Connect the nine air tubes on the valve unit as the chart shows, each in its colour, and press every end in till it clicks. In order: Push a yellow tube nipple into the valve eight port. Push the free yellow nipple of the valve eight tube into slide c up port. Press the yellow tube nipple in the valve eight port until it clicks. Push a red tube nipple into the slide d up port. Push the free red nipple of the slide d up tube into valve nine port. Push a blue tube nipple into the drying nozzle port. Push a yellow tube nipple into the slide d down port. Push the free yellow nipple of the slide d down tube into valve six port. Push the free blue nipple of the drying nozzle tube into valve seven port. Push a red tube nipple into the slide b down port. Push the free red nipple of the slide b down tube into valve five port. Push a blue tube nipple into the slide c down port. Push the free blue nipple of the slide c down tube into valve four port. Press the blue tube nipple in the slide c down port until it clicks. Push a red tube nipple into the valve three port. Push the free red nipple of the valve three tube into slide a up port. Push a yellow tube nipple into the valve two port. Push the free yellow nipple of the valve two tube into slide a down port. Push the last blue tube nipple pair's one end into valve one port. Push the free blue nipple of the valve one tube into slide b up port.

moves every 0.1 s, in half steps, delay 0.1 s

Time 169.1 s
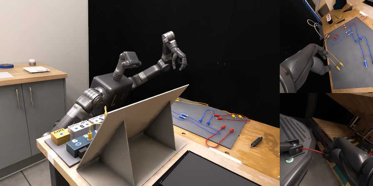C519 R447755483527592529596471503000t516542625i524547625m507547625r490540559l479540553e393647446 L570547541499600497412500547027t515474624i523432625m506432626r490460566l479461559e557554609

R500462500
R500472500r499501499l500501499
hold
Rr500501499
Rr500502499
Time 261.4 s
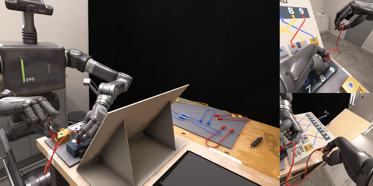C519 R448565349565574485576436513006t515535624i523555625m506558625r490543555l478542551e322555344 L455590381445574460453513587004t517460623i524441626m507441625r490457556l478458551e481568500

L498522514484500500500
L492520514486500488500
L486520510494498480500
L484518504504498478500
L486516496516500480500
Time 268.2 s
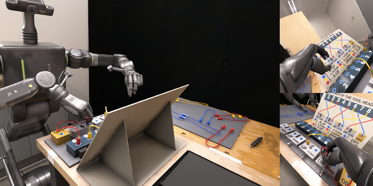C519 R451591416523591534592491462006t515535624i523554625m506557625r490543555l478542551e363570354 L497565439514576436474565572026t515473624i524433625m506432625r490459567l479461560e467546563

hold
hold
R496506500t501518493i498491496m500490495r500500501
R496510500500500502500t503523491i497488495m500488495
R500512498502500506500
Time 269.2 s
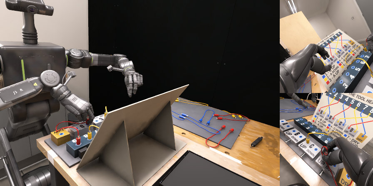C519 R452592416518594528592494462004t516537624i523554625m506557625r490543556l478542551e367568355 L497565439514576436474565572026t515473624i524433625m506432625r490459567l479461560e467546563

R486516502500498480500
R486516496512498482500e450528491
R490514492520500490500e452522491
R494514490524500500500e462512492
R500514490522500514500
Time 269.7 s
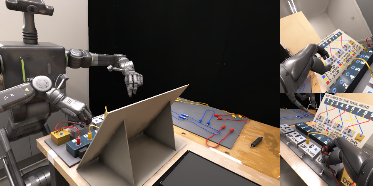C519 R450593416531589534591483462004t517538623i523555626m506558625r490543556l478542551e359572353 L497565439514576436474565572026t515473624i524433625m506432625r490459567l479461560e467546563

R506514494514498522500
R508512498502498526500
R508512502490500522500
R502512506484500510500
R498514508482500498500
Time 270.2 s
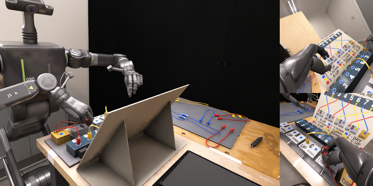C519 R451593416517591537592498462004t517537624i523554625m506557625r490543556l478542551e363568353 L496564439514576436474565572026t515473624i524433625m506432625r490459567l479461560e467546563

R494516504492500492500
R492516500502500492500
R494516498506500496500
hold
R496516500502500502500
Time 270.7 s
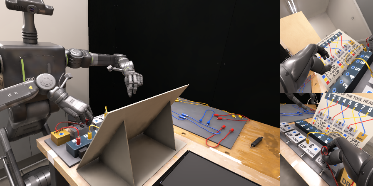C519 R451593416524591533592490462004t517537624i523554625m506557625r490543556l478542551e363569354 L497565439514576436474565572026t515473624i524433625m506432625r490459567l479461560e467546563

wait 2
R496510500t500520492i498489496m499489496r500500501l500499501
R496504500t499508496i500499498m500498498r500499504l501498502
R498502500t498494500i500509500m500507500r500498509l500499505
R498500500t498489501i500512500m500510501r500499506l501499505
R498498500t497488501i501513500m500511501r500500502l500499503
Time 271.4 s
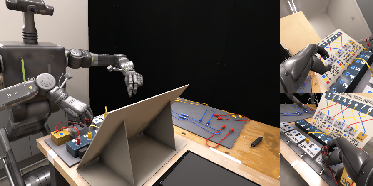C519 R451593416523591533592491462007t517536623i524557625m506559624r490541560l478540553e363569353 L497565439514576436474565572026t515473624i524433625m506432625r490459567l479461560e467546563

R496490500i500507500m500506501r500500502l500500502 L496496500502500500500
R494470498t499497500i500502500m500501500l500500502 L496492508506494504500
R492448492e506466490 L496486518510486508500
R488422484t500501500r500499501e504448484 L498480526514478512500
R482406474500502500500r500499501l500500501e496440480 L498476530518474514500
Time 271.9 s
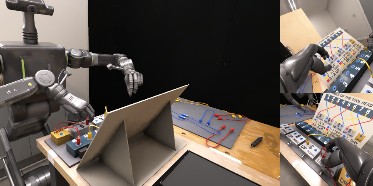C519 R450588416523591534592491462029t515525624i524568625m506568625r490541565l478540558e363566353 L497564441514579440469561573026t515473624i524433625m506432625r490459567l479461560e466545563

R465410454498502502500 L498476530518474514500
R451426437498504504500 L496478530518474514500
R441442421496504506500l501499501 L498476530518474514500
R437454417496504506500 L498476530518474516500
R435464415496504506500 L498478530518474516500
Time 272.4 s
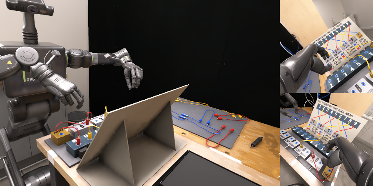C519 R441568403522592531591492460027t515526624i524568625m506568625r490540566l478540559e354553346 L497559449516589456446545571026t515473624i524433625m506432625r490459567l479461560e466543564

R435468415496506506500 L498478530520474514500
R435472415496506506500e406474491 L500478530520474514500
R435474411496506506500 L500478530518474514500
R435474411498506506500 L500478530518474516500
R433474411496506506500 L500478530520474516500e524488470
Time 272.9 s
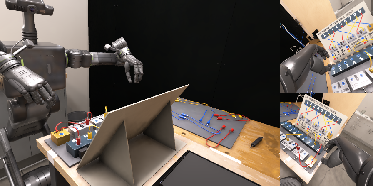C519 R425560381518594527589495456027t515526624i524568625m506568625r490540566l479539560e330547343 L497554458511596474425526562026t515473624i524433625m506432625r490459567l479461560e469542559

R435474413496504506500 L500478530518476514500e522490468
R437474415496504506500 L502480530518476514500e522490466
R443478425498504506500 L500484526516478512500e520494468
R451480435496504506500 L502484522514482510500e516488472
R461484446496504504500 L502488518512486508500
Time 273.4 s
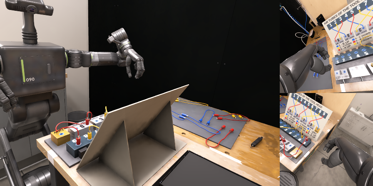C519 R408554359515596524588499452027t515526624i524568625m506568625r490540566l479539560e310544345 L497549466503600490412507546026t515473624i524433625m506432625r490459567l479461560e475540552

R472488460498504504500 L500492514508490506500
R484492478 L500494508504494504500
hold
hold
hold
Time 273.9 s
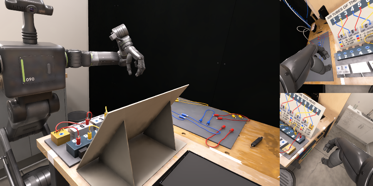C519 R402552351513597523587500450027t515526624i524568625m506568625r490540566l479539560e305542347 L497547469499600496408500539026t515473624i524433625m506432625r490459567l479461560e476539549

hold
hold
R500500502 L502500500
hold
hold
R500500500
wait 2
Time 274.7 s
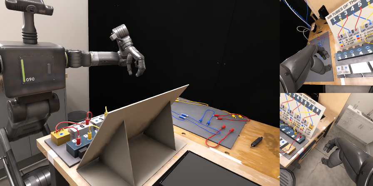C519 R402552351513597522586500450027t515526624i524568625m506568625r490540566l479539560e305542347 L498547469499600496408500539026t515473624i524433625m506432625r490459567l479461560e476539549

B500502500
B500508499
B500516498
B499526497
B499534496
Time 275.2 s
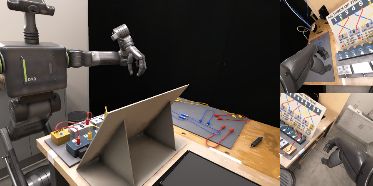C519 R404553353513596523586500449027t515526624i524568625m506568625r490540566l479539560e307542350 L500547471499600497408500540026t515473624i524433625m506432625r490459567l479461560e478539551

B499542495
B500549494
B499555494
B499560493
B499564493
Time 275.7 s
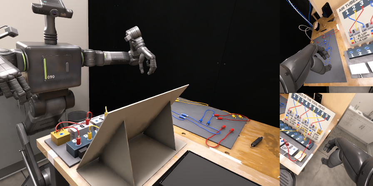C519 R418552372513597522585500448027t515526624i524568625m506568625r490540566l479539560e319542368 L516547488499600497409500541026t515473624i524433625m506432625r490459567l479461560e494539567

B499568492
L502500504 B499570492
B499570492
B499570492
B499567492
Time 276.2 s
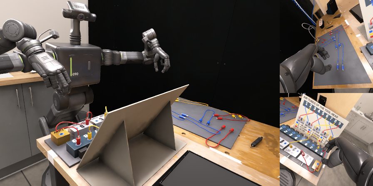C519 R437552398514597522584500445027t515526624i524568625m506568625r490540566l479539560e338542396 L539547511499600497410500544026t515473624i524433625m506432625r490459567l479461560e519539590

B499564493
B499561493
B499556494
B499549495
B499543495
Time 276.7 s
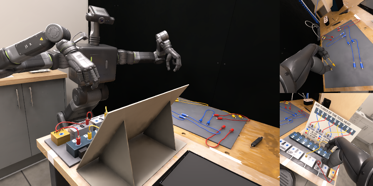C519 R456552421514597521582500443027t515526624i524568625m506568625r490540566l479539560e357542422 L560548532498600496411500546026t515473624i524433625m506432625r490459567l479461560e543539611

B500535496
B500526497
B500518498
B499509499
hold
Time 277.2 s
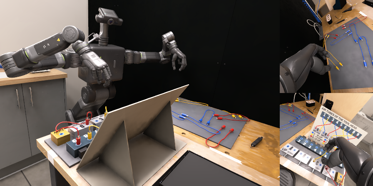C519 R465552431515597521582500442027t515526624i524568625m506568625r490540566l479539560e367542435 L570548541498600496412500547026t515473624i524433625m506432625r490459567l479461560e555539621

hold
hold
R502498502
hold
hold
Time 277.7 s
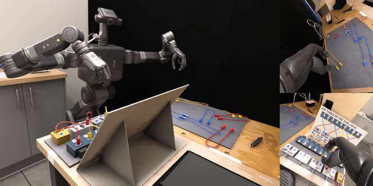C519 R464552431515597521582500442027t515526624i524568625m506568625r490540566l479539560e367542436 L570547541498600497412500547026t515473624i524433625m506432625r490459567l479461560e555539622

hold
hold
L512508474500502500500t500501500i500499500m500499500
L525518446
L537528422502504500500
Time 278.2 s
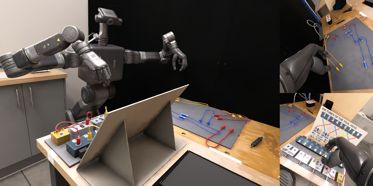C519 R464552431515597521582500442027t515526624i524568625m506568625r490540566l479539560e368542436 L572548538498600496412500548027t515474624i524432625m506432625r490459567l479461560e556539621

L543530411502504498500
L545534405500506498500
L543532407500506498500
L543532407
L543532407500504498500e507506422
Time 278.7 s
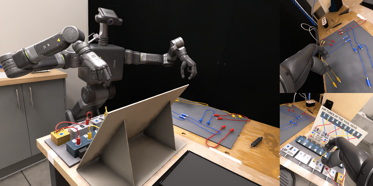C519 R465552431515597521582500442027t515526624i524568625m506568625r490540566l479539560e368542436 L582557515498600498414499552028t515474624i524432625m506431625r490459567l479461560e561543602

L543536407500504498500e503504424
L543534409500506498500
L543538411
L543540411500504498500
L541544416500504496500
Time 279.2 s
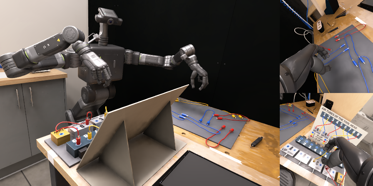C519 R465552431515597521582500442027t515526624i524568625m506568625r490540566l479539560e367542436 L594566491498600500416499555028t515474624i524432625m506431625r490459567l479461560e562544581

L539548418498506496500
L537556422498504498500
L537562428500504498500
L531558440
L525550450498502498500
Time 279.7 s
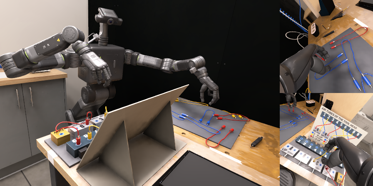C519 R465552431515597521582500442027t515526624i524568625m506568625r490540566l479539560e367542436 L603581471499600501419499558028t515474624i524432625m506431625r490459567l479461560e556547559

L520540462498502498500
L516530470
L510514484
L504502496
hold
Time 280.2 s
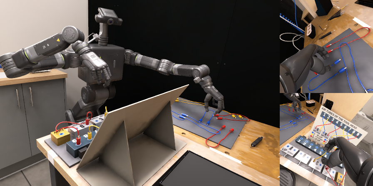C519 R464552431515597521582500442027t515526624i524568625m506568625r490540566l479539560e367542436 L607589462499600501419499559028t515474624i524432625m506431625r490459567l479461560e549548545

hold
hold
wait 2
L498498504
hold
hold
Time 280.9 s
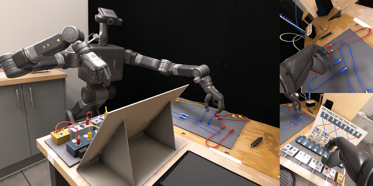C519 R464552431515597521582500442027t515526624i524568625m506568625r490540566l479539560e367542436 L607589462500600500419500559028t515474624i524432625m506431625r490459567l479461560e549548546

hold
L492518492500494500500
L486540482500488500500
L484554480500486500500
L490552488500490500500
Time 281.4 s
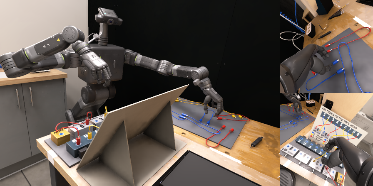C519 R465552431515597521582500442027t515526624i524568625m506568625r490540566l479539560e367542436 L606593461500600500417500556028t515474624i524432625m506431625r490459567l479461560e548550544

L494546496500494498500
L498536502
L500520502
hold
hold
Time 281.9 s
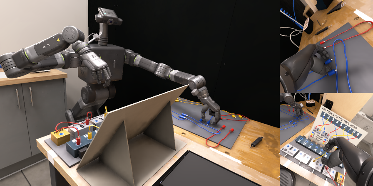C519 R465552431515597521582500442027t515526624i524568625m506568625r490540566l479539560e367542436 L605604459500600500414500552028t515474624i524432625m506431625r490459567l479461560e545554540

hold
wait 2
L500500504
hold
L500502504t500497500i500502500m500502500
Lt500495500i500504500m500505500
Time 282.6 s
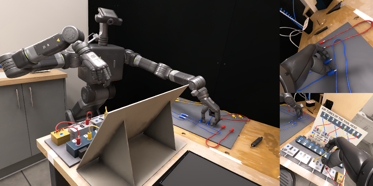C519 R464552431515597521582500442027t515526624i524568625m506568625r490540566l479539560e367542436 L605604458500600500414500552028t515474624i524432625m506431625r490459567l479461560e545555540

Li500504500
Lt500495500i500504500m500505500
Lt500495500i500504500m500505500
Lt500495500i500504500m500505500
Lt500494500i500505500m500505500
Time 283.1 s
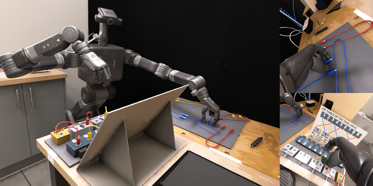C519 R464552431515597521582500442027t515526624i524568625m506568625r490540566l479539560e367542436 L605604459500600500414500552018t515471625i524437625m506438625r490459567l479461560e545554540

Lt500494499i500505500m500504500
Lt500496499i500501500m500501500
L500500502t500492497i499501499m500502498r500500498l500500499
Lt501487496i499503498m500505497r500500497l500500497
L500500502t501486496i499505498m500506497r500500497
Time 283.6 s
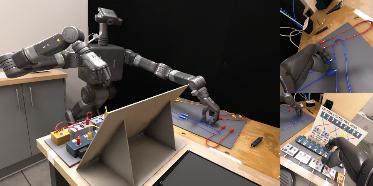C519 R464552431515597521582500442027t515526624i524568625m506568625r490540566l479539560e367542436 L605604459500600500414500552011t515467625i524441625m506442625r490459566l479461559e544554540

L500500504t501488496i499506498r500500497l501500497
Lm499507497r500500497
Lr500500497l501499498
Lr500500497l500500498
hold
